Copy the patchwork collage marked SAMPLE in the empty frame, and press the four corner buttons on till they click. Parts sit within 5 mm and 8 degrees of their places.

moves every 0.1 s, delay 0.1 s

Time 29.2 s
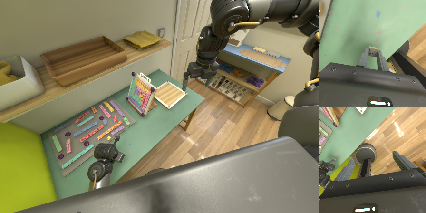C553 R544589348500600500597500524110e602510331 L437686289502600508592501462025e443641208 E486553

hold
hold
B501500499
B502500493
B505500483
B509500472
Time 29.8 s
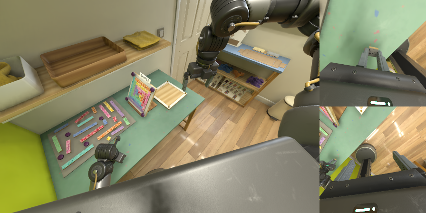C553 R544589348500600500597500524110e602511331 L437686289502600507592501461025e443641209 E486553

L501499501 B513500463
R502501501 B516499454
L501500502 B518499446
R501500500 B521499439
B523499432
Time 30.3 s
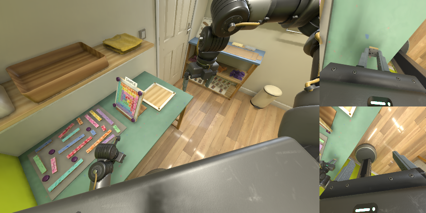C553 R544589348500600500597500524110e604511330 L437686289502600507592501461025e443641211 E486553

B524499426
R501500500 B525498422
L501500500 B526498420
R502500500 B526498420
B525498422
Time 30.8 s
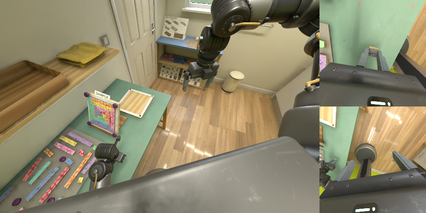C553 R544589348500600500597500524110e602511331 L437686289502600507592501461025e443641208 E486553

B525498423
B524499427
B521499433
R499500500 B519499438
B517499446
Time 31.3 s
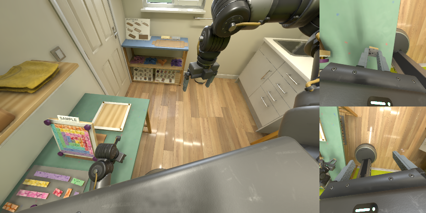C553 R544589348500600500597500524110e602511330 L437687289502600507592501461025e443641208 E486553

B514499455
B510499464
L499500499 B507500474
R498499499 B504500485
L499500498
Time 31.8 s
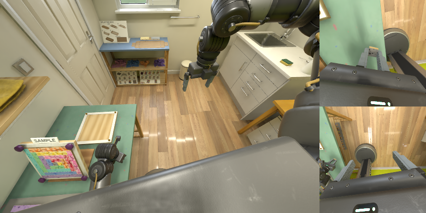C553 R544589348500600500597500524110e602511330 L437686289502600507592501461025e443641208 E486553

hold
hold
L500499500
hold
hold
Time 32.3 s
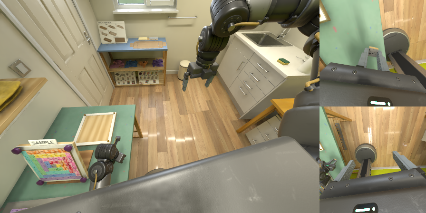C553 R544589348500600500597500524110e602511331 L437686289502600507592501461025e443641208 E486553

hold
hold
hold
L496500505500499500500
L491500512500496500500
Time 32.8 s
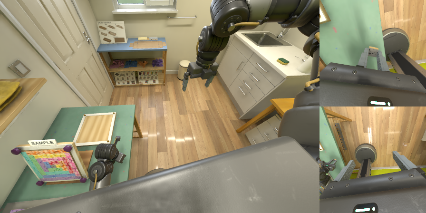C553 R544589348500600500597500524110e602511331 L437686289502600507592501461025e443641208 E486553

L485500523501488499500
L480500530502479499500
L476500532501474499500
L475499531499472500500
L475499531498472500500
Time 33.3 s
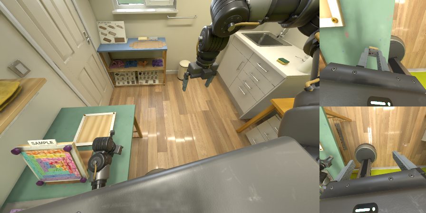C553 R544589348500600500597500524110e601511331 L431687298502600509598500480025e440642218 E486553

L476499531498472500500
L476500531498472499500
L476500531499472499500
L475500531498472499500
L475499530498472499500
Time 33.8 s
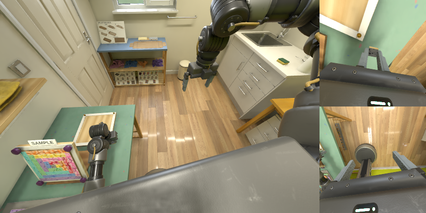C553 R544589348500600500597500524110e602511331 L417687315499600505594499533025e432641236 E486553

L475498529498472498500
L475498528498472498500
L473497527498472499500
L472496526498472500500
L469494524500472500500
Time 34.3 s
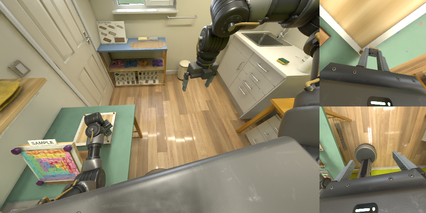C553 R544589348500600500597500524110e602511331 L405686330500600500567499574025e425636255 E486553

L468491522500472500500
L467489518500472500500
L466488516500472500500
L465487513501472501500
L466485511500473501500
